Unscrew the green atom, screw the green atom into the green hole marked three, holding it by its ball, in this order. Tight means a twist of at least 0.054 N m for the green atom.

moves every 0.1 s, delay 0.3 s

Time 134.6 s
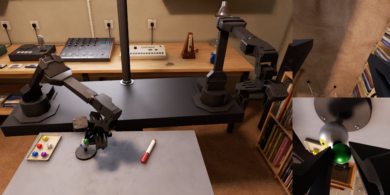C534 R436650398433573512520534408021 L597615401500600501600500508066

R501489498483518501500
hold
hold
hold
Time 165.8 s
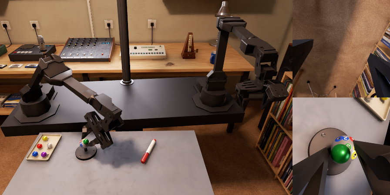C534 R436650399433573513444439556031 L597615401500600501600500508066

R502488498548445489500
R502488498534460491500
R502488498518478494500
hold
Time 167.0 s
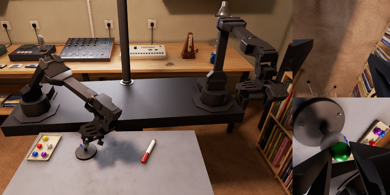C534 R436650399433573513442458430022 L597615401500600501600500508066

R501487497482518501504
R501487496466535504500
R501488496453549506500
R501488496448555507500
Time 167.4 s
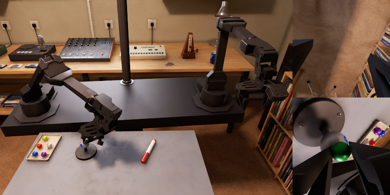C534 R436650399433573513441457432021 L597615401500600501600500508066

R501488496446557508500
R501487496446558508500
R500487496446558508500
R500487496446558508500
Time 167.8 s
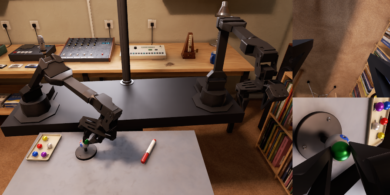C534 R436650399433573513426433494021 L597615401500600501600500508066

R500487495446558508500
R499486496446558508500
R499486496446558508500
R499486497446558508500
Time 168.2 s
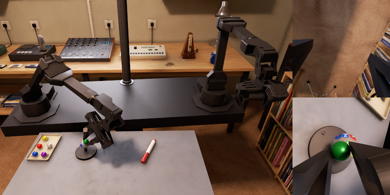C534 R436651399433573513456447573021 L597615401500600501600500508066

R500486497447558508500
R500487497447557508500
R500487498447557508500
R500487498447557508500
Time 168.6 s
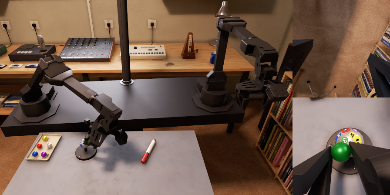C534 R436651399433573512518500598021 L597615401500600501600500508066

R500487498447558508500
R500487498447558508500
R500487498447558508500
R500487498447558507500
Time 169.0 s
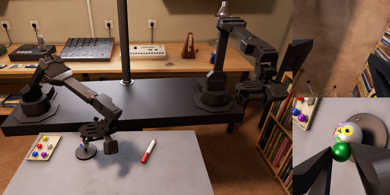C534 R436651399433573512563547562021 L597615401500600501600500508066

R500487497447557507500
R500487497446558508500
R500487497446558508500
R500487497446558508500
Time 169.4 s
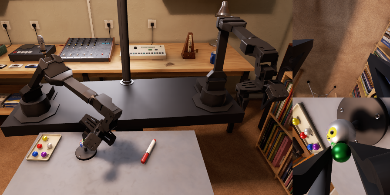C534 R436651399433573512571568481021 L597615401500600501600500508066

R500487497446558508500
R500487497448555507500
R500487497458545505500
R500487498469532503510
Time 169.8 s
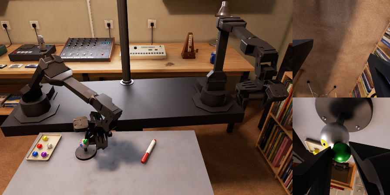C534 R436650399433573512521534408021 L597615401500600501600500508066

R500487498482518501500
hold
hold
R500487498500499498500
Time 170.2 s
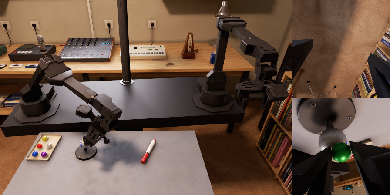C534 R436650399433573512476494403022 L597615401500600501600500508066

R500487498514483495500
R500487498530465492500
R500487497543450490500
R501487497549444489500
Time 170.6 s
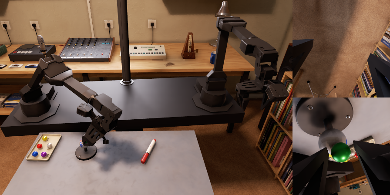C534 R436650399433573512471489405031 L597615401500600501600500508066

R500487497550443489500
R501487497551443489500
R501487497551443488500
R501487497551443488500
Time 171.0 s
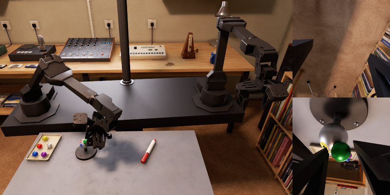C534 R436650398433573512523537410031 L597615401500600501600500508066

R501488497551443488500
R502488497551442488500
R502488497551442488500
R502488498550442488500
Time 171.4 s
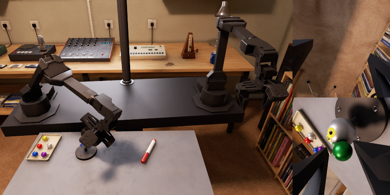C534 R436650398432573513569568476031 L597615401500600501600500508066

R502488498550442488500
R502488498550442488500
R502488498551442488500
R502488498551442488500
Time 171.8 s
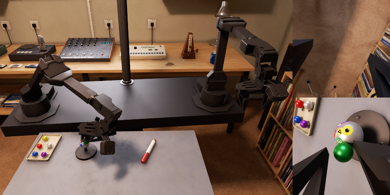C534 R436650398432573513564549560031 L597615401500600501600500508066

R502488498551442488500
R502488498551442488500
R502488498551442488500
R502488498551442488500
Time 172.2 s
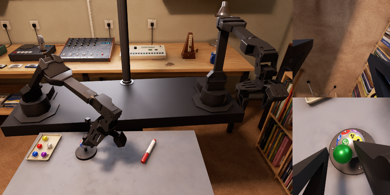C534 R436650398432573513511493599031 L597615401500600501600500508066

R502488498551442488500
R502488498551442488500
R502488498551442488500
R502488498551442488500
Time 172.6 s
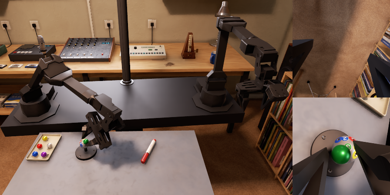C534 R436650398432573513450442565031 L597615401500600501600500508066

R502488498551442488500
R502488498548445488500
R502488498534460491500
R502488498518478494500
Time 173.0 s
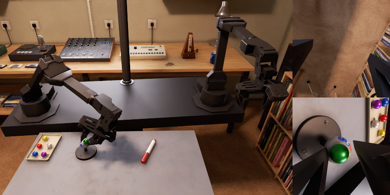C534 R436650398432573513427435482031 L597615401500600501600500508066

hold
hold
R502493499500499498500
R502498500501500499495
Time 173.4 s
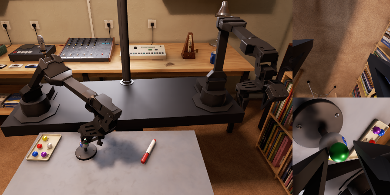C534 R436650398432573513441457432031 L597615401500600501600500508066

R501499501
R501499500500500500495
hold
R501497499500500500495
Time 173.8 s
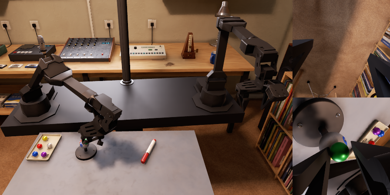C534 R436650399432573513442458430026 L597615401500600501600500508066

R501497499
R501497499497503500495
R502493498483518502504
R502490498466535504500
R502489498453549506500
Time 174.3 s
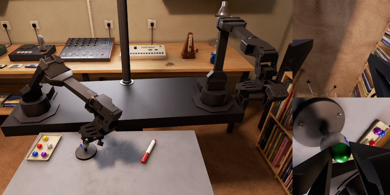C534 R436651399432572513442458430021 L597615401500600501600500508066

R502488497448555507500
R502488497446556508500
R502488497446557508500
R502488497446557508500
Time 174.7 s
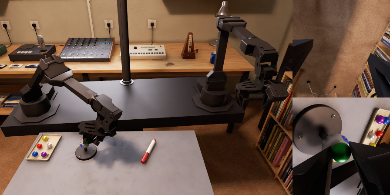C534 R436651399432572513429440464021 L597615401500600501600500508066

R501488497446557508500
R501488497446557508500
R501488497446557508500
R501488497446557508500
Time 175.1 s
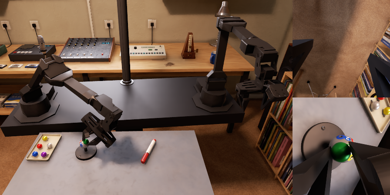C534 R436651399432573513440435547021 L597615401500600501600500508066

R501488497446557508500
R501488497446557508500
R500488497447557508500
R500488498447557508500
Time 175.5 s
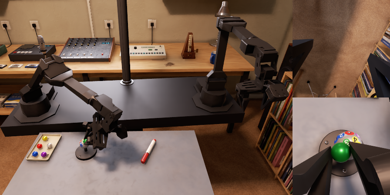C534 R436651399433573513494477597021 L597615401500600501600500508066

R501488498447557508500
R501488498447557508500
R501489498447557508500
R501489498446557508500
